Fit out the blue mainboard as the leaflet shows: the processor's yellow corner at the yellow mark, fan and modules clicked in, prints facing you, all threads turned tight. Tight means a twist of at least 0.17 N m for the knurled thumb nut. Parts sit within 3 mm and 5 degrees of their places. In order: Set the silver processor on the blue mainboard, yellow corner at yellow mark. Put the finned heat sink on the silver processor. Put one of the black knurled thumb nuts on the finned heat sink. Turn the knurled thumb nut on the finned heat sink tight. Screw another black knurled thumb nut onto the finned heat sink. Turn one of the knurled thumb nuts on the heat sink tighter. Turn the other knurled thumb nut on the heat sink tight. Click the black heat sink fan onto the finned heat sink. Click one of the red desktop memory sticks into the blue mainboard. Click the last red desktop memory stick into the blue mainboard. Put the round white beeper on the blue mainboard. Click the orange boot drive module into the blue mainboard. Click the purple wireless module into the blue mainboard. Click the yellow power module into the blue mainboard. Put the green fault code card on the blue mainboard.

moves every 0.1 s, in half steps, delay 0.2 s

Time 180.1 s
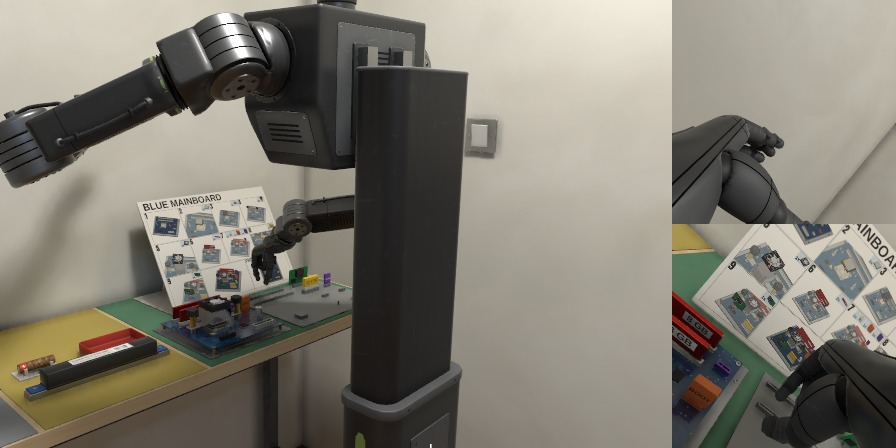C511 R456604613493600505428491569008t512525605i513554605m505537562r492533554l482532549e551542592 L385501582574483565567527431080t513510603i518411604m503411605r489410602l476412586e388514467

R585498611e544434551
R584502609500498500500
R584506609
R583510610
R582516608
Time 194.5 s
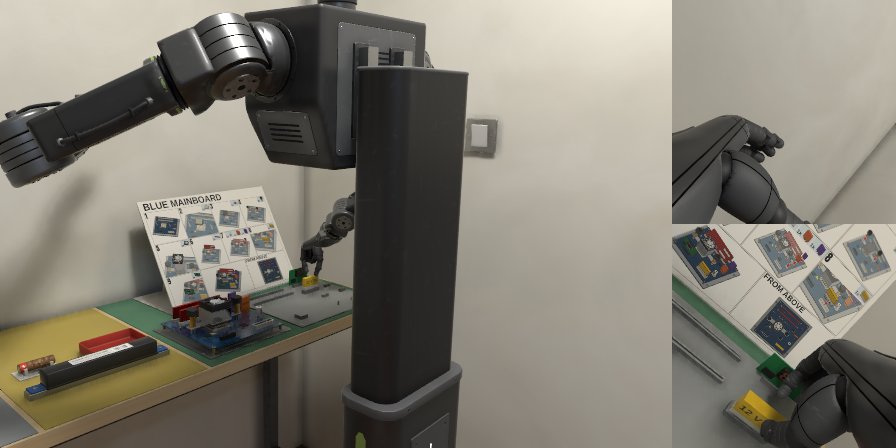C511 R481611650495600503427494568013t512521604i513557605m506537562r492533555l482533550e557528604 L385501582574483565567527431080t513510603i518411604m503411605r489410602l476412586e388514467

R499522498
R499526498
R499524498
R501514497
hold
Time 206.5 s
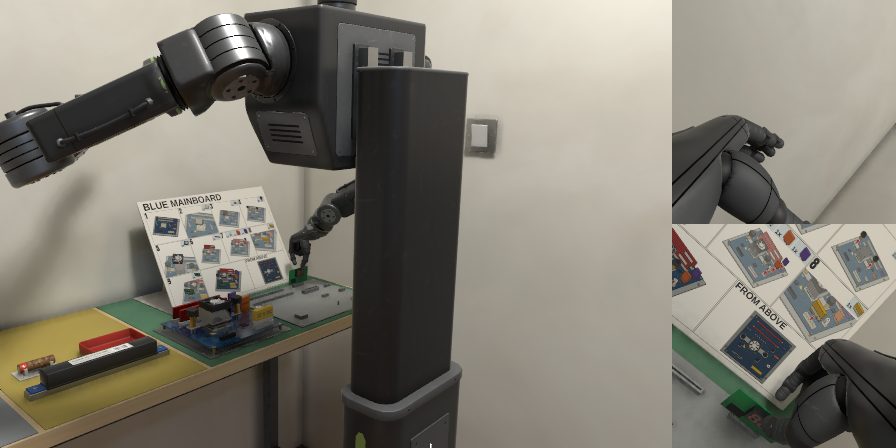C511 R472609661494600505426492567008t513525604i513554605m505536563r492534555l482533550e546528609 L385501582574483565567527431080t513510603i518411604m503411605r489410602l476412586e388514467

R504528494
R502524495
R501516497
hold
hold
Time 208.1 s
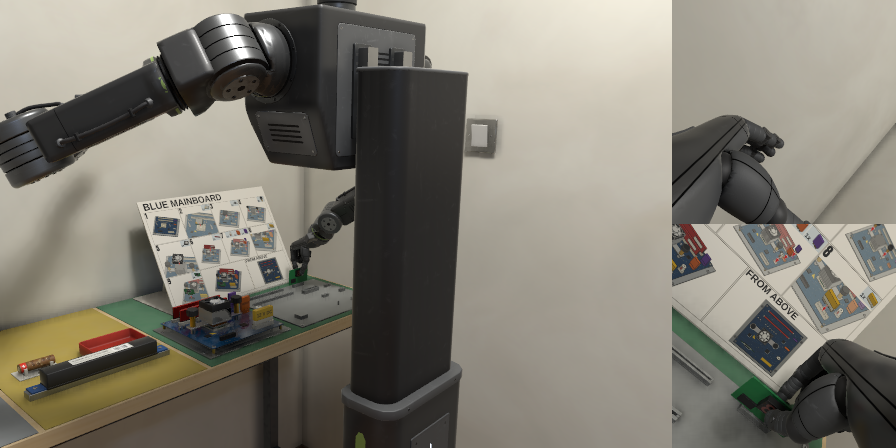C511 R472614661493600506426491567000t513530605i513548606m505536563r492534555l482533550e544530608 L385501582574483565567527431080t513510603i518411604m503411605r489410602l476412586e388514467

Rt501511496l501500498
Rt501512496i502488496m500500497l501500498
Rm500500497r500500498l501500498
Rr500500498
Ri502488495m500500497r500500498l500500498
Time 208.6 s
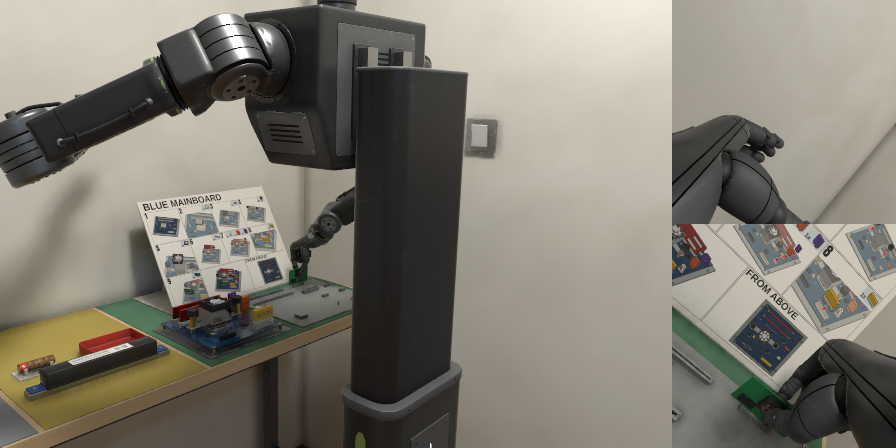C511 R472614661493600506426491567000t513531604i514547605m505537558r492533552l483533547e544531608 L385501582574483565567527431080t513510603i518411604m503411605r489410602l476412586e388514467

hold
Rm500500497r500500498l500500498
hold
R500486496
R499468494m500501498r500501498l500501499
R494450476
R488438446499500498500
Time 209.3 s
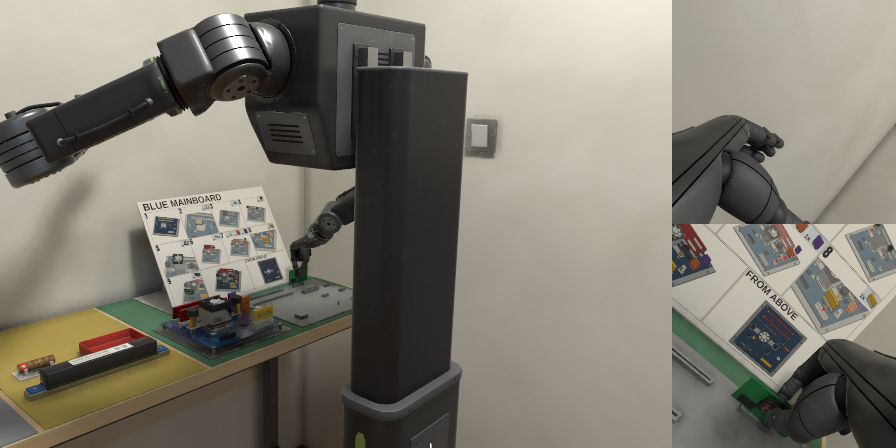C511 R472612661493600506426491567000t513531604i514546605m505537554r492533549l482533544e545530608 L385501582574483565567527431080t513510603i518411604m503411605r489410602l476412586e388514467

R477438416
R470442395t502512496r500501499l500501499
R466454382
R463462374497500499500e513518475
R462470373e503524472
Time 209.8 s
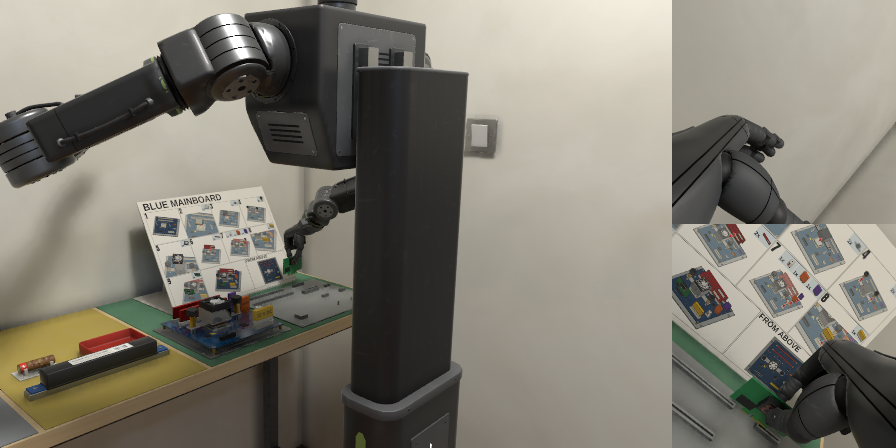C511 R467600645494600506426492567000t513531604i514546605m505538553r492535547l482535543e554530605 L385501582574483565567527431080t513510603i518411604m503411605r489410602l476412586e388514467

R461476371r499501500e494532470
R461480371e487540464
R463484368
R463486368
R461490371
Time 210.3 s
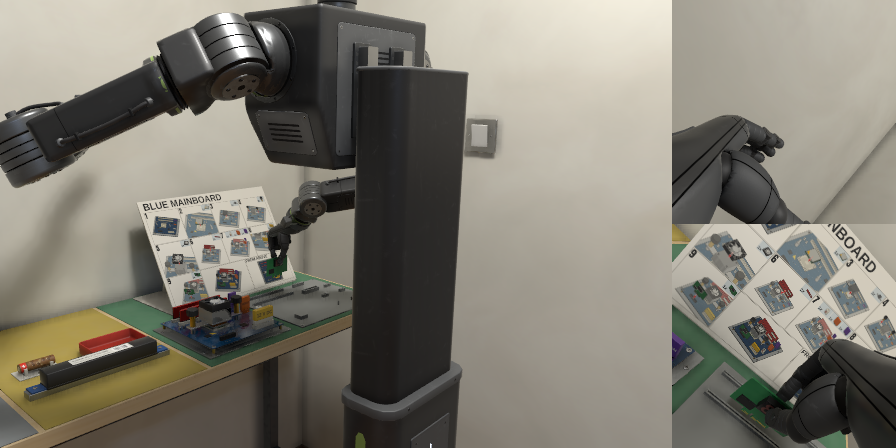C511 R459595618495600505426493567000t513531604i514546605m505538553r491536547l482535543e553537597 L385501582574483565567527431080t513510603i518411604m503411605r489410602l476412586e388514467

R461494371497500499500
R461496371e456550443
R463500370e451548438
R463504370e449546433
R463510370e449544426
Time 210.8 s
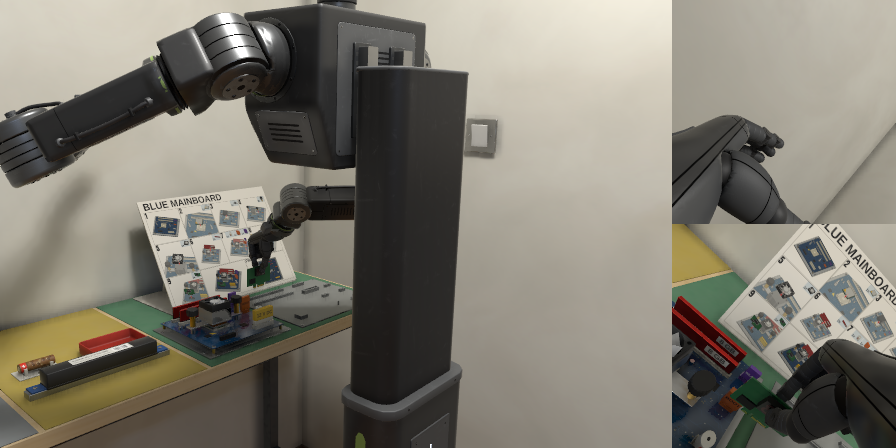C511 R451594591495600504426494567000t513531604i514546605m505538553r491536547l482535543e546548585 L384501582574483565567527431080t513510603i518411604m503411605r489410602l476412586e388514467

R461518371e447540418
R464528376497500499500e457538395
R468542385e463532385
R476550408
R485554441
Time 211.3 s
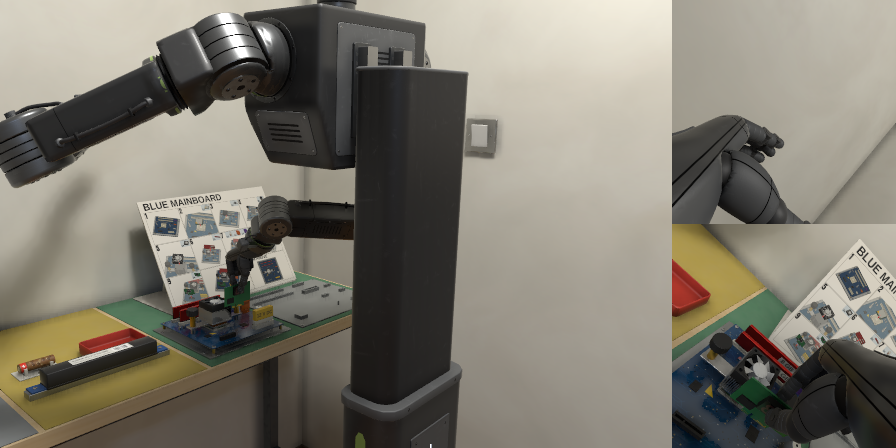C511 R442599564496600503426495567000t513531604i514546605m505538553r491536547l482535543e536556566 L384501582574483565567527431080t513510603i518411604m503411605r489410602l476412586e388514467

R494544472
R500526491
hold
hold
hold
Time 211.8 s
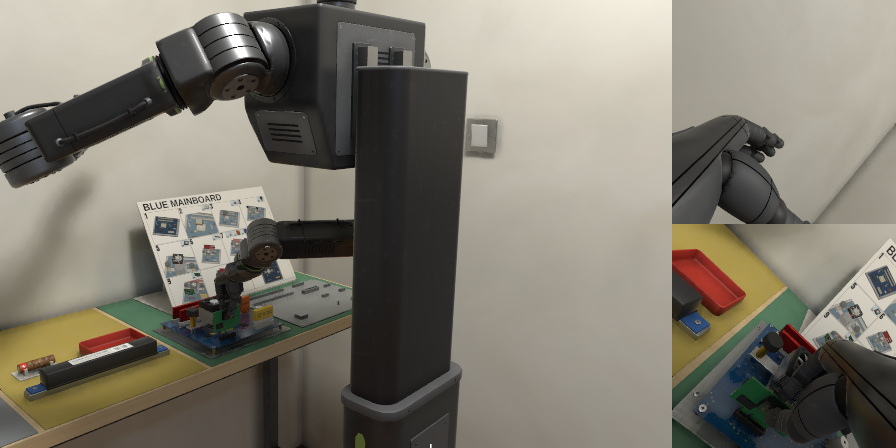C511 R440607557496600503426495567000t513531604i514546605m505538553r491536547l482535543e533558559 L384501582574483565567527431080t513510603i518411604m503411605r489410602l476412586e388514467

hold
hold
hold
R503500503
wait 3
R502502499502504499500
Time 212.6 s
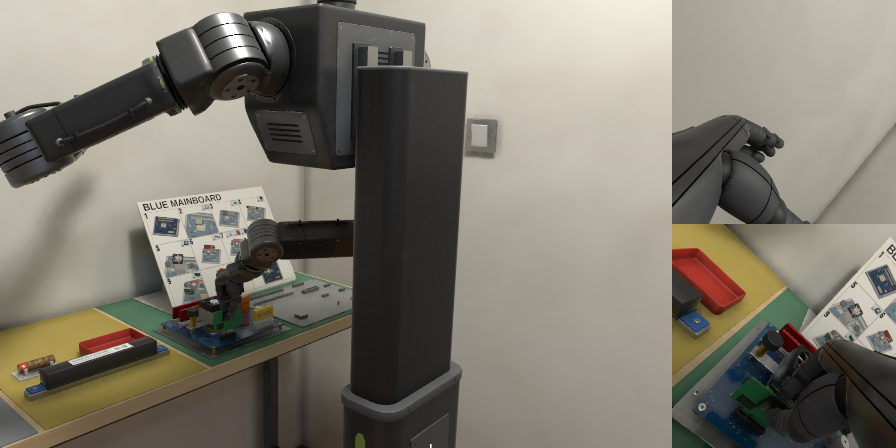C511 R440607557496600503426495567000t513531604i514546605m505538553r491536547l482535543e534558559 L384501582574483565567527431080t513510603i518411604m503411605r489410602l476412586e388514467

R502504499502508499500
R502506499
R503508501
R503508501
R503508501
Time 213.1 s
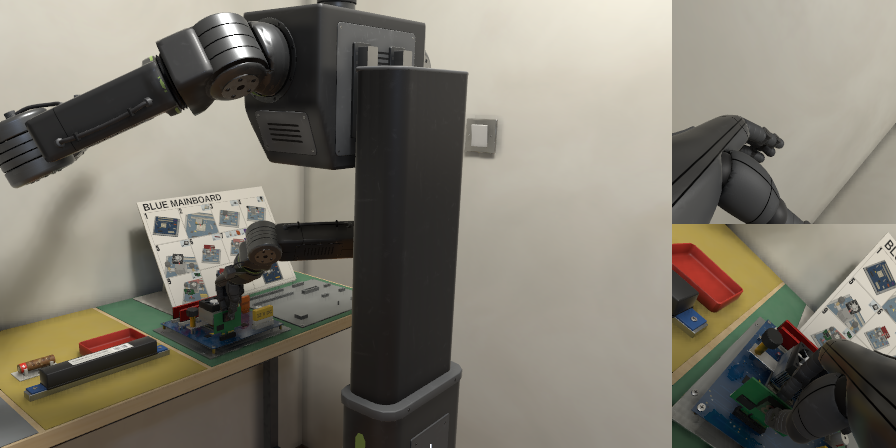C511 R440608557497600504428495570000t513531604i514546605m505538553r491536547l482535543e533558557 L384501582574483565567527431080t513510603i518411604m503411605r489410602l476412586e388514467

R502506499
hold
hold
hold
R502504499t503516494i503486494
